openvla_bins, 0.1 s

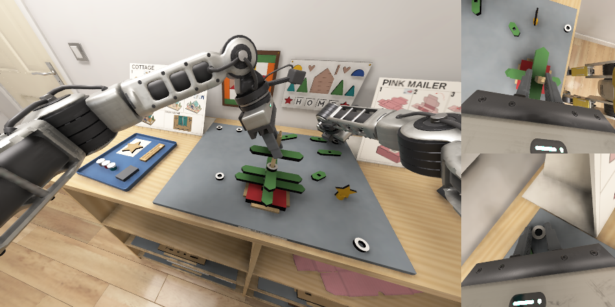R 456 -61 660, 62 32 72, 49 55 -67, 27. L 111 -11 368, 48 76 44, -27 61 -75, 25. Base. Head 1 39. Camera 401, 0 -77 -63

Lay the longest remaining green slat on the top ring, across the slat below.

128 128 128 128 128 128 0 128 134 133 128 128 128 0 128 128 128 128 128
